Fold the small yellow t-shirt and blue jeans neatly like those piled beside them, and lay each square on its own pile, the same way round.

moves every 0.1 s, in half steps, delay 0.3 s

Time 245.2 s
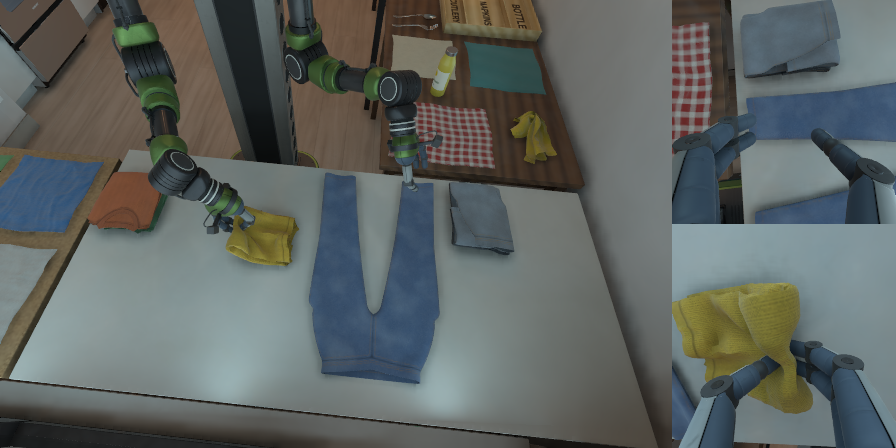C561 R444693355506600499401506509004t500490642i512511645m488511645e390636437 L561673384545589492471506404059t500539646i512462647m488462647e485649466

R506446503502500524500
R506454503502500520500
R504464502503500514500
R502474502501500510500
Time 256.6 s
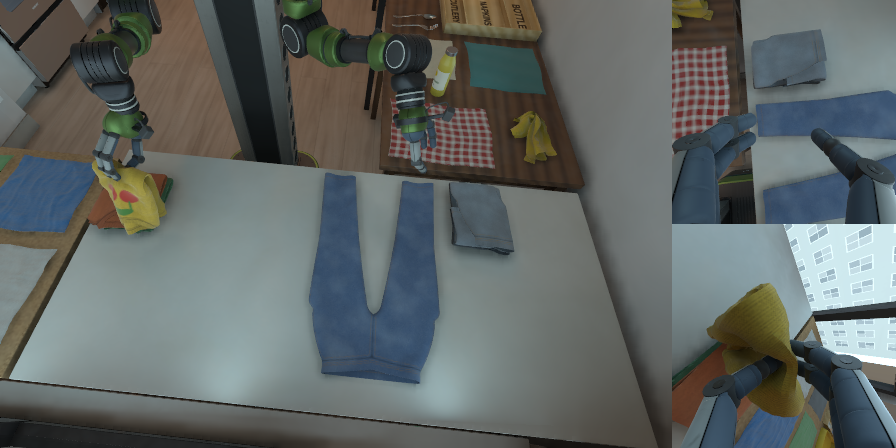C561 R380656368474564427464424446002t500491643i512510645m488510645e372629480 L561653384545589492471506404059t500539646i512462647m488462647e485628466

R451500511489478513500
R455500512491480511500
R459500510493482509500
R465500511493484507500
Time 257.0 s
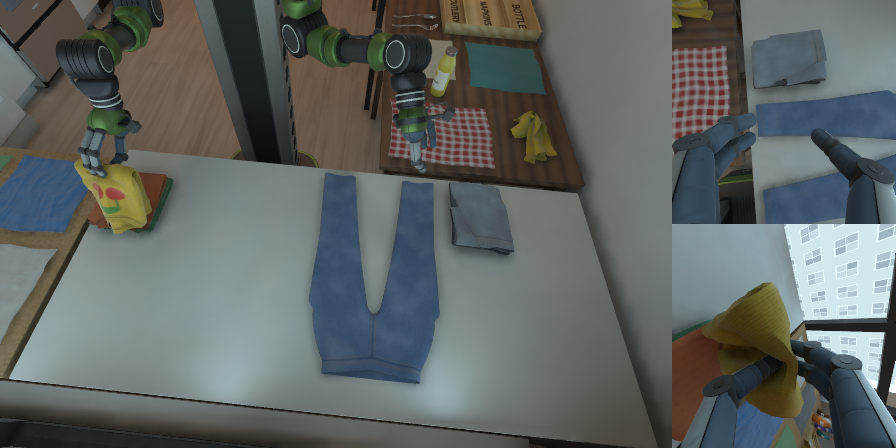C561 R371656370482557420479418447002t500491643i512511645m488510645e371628489 L561653384545589492471506404059t500539646i512462647m488462647e485628466

R469500509493486507500
R473500508493488507500m500491496
R477500506495490506500
R484498504496492504500
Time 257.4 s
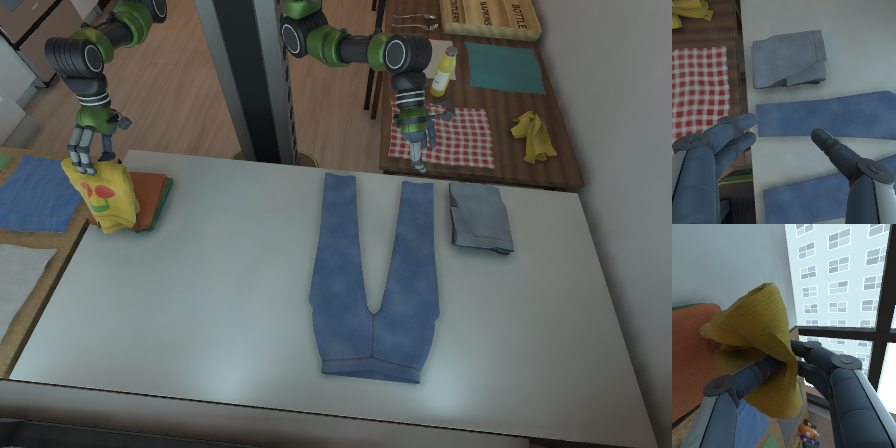C561 R364656371488553416489415448002t500491643i512510645m488510645e372628494 L561653384545589492471506404059t500539646i512462647m488462647e485628466

R490498503i500490496
R494498503
hold
hold
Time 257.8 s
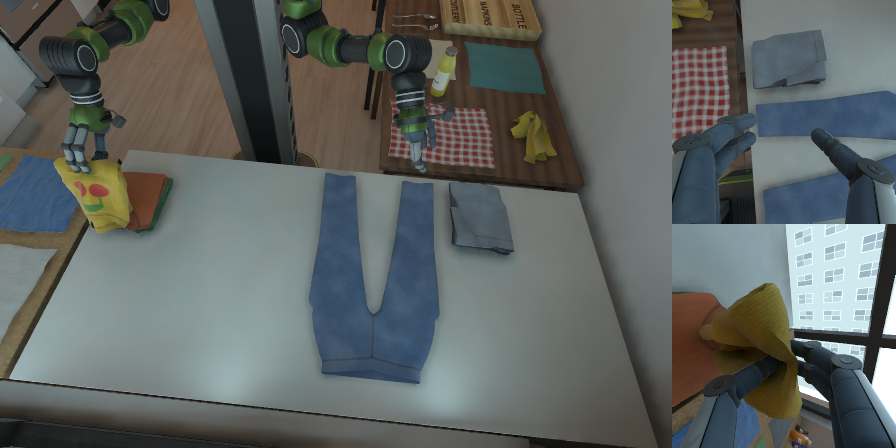C561 R361656372491550414494413450002t500491643i512510645m488510645e373627496 L561653384546589492471506404059t500539646i512462647m488462647e485628466

hold
hold
hold
hold
hold
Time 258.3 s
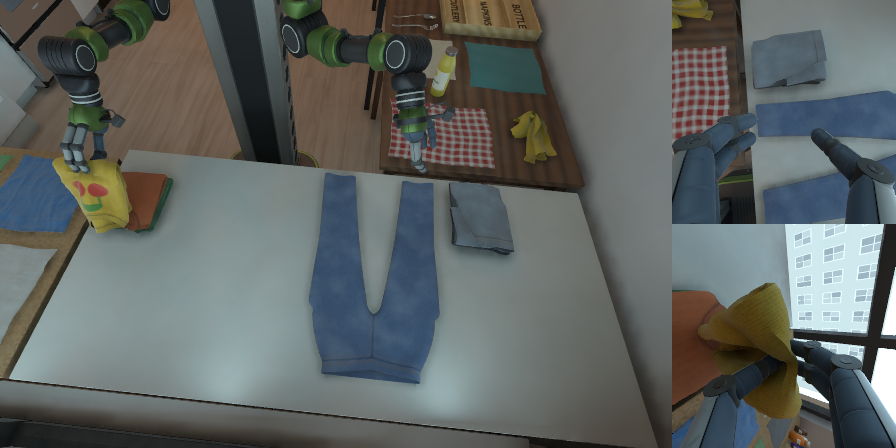C561 R360656372491550414495413451002t500491643i512510646m488510645e374627496 L561653384546589492471506404059t500539646i512462647m488462647e485628466

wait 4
R498500496
R499500490
R498498482
R498498480
R496500480
R496500480
R496500478
